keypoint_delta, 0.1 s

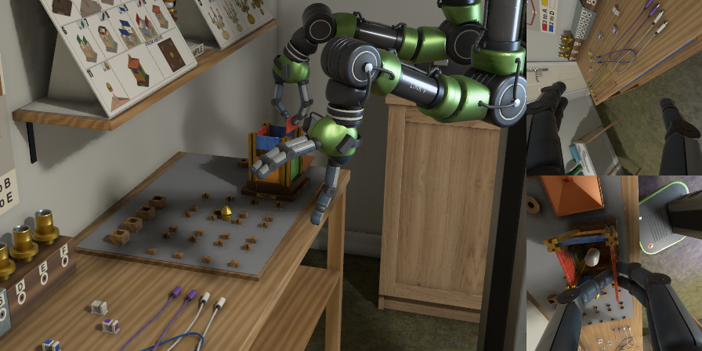R 66 589 1846, 3 99 -11, 92 -7 -38, 0, tips 0 -8 145, 12 9 147, -12 9 147. L 41 518 1220, -63 71 -31, 64 71 31, 126, tips 0 75 145, 12 -74 147, -12 -74 147. Base. Camera 790, 0 37 93, 100 0 0

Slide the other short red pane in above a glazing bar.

R501505501500500500500500501t500509496i500493497m500493497 L500500500 B500500500
